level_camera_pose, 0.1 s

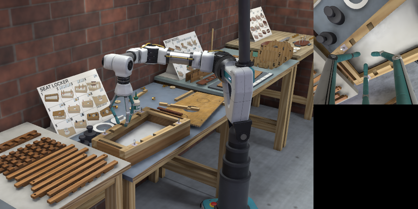R -148 823 1804, -1 100 0, 98 1 -17, 41, tips 0 -27 200, 23 14 200, -23 13 200. Base. Camera 971, 0 37 93, 100 -1 0
R463706701499600500598501483041t500500500i500500500m500500500 B500500500

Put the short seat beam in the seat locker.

R474706723500600501597500478042t500499500
